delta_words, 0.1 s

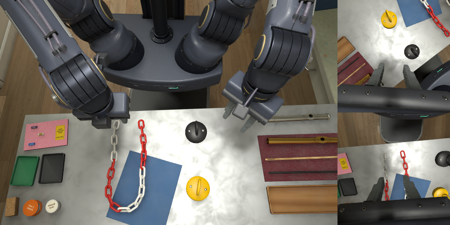R -166 567 222, -1 100 9, 100 0 2, 42. L 135 561 211, -15 98 -16, -74 0 67, 42. Camera 1547, -5 92 38, 100 5 0

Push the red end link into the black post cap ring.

R right 16 down 40 away 11 tipaway 2 ccw 3 L left 8 down 37 away 11 tipnear 3 cw 15 tipleft 4
